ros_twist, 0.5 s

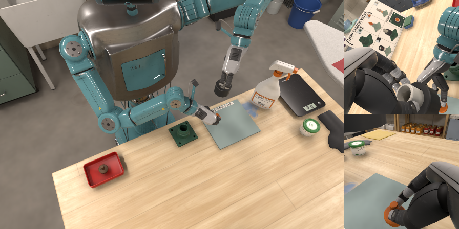R 452 180 78, -12 65 -75, 98 19 1, 0, tips 15 35 124, 16 57 125, 7 44 68. L 423 201 270, 0 1 -100, -73 69 0, 26, tips 17 -23 124, 22 -64 125, 4 -64 126. Base. Camera 834 -241 963, -46 25 -85, 47 88 1

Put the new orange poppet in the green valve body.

right_twist: {linear: {x: -0.025, y: -0.199, z: 0.096}, angular: {x: -0.02, y: 0.02, z: -0.24}}
right_gripper: {position: 0.000}
right_thumb: {thumb_x: 0.000, thumb_y: 0.000, thumb_z: 0.000}
right_index: {index_x: 0.000, index_y: 0.000, index_z: 0.000}
right_middle: {middle_x: 0.000, middle_y: 0.000, middle_z: -0.006}
left_twist: {linear: {x: 0.000, y: 0.000, z: 0.000}, angular: {x: 0.00, y: 0.00, z: 0.00}}
left_gripper: {position: 0.012}
left_thumb: {thumb_x: 0.000, thumb_y: 0.000, thumb_z: 0.000}
left_index: {index_x: 0.000, index_y: 0.000, index_z: 0.000}
left_middle: {middle_x: 0.000, middle_y: 0.000, middle_z: 0.000}
cmd_vel: {linear: {x: 0.000, y: 0.000}, angular: {z: 0.000}}
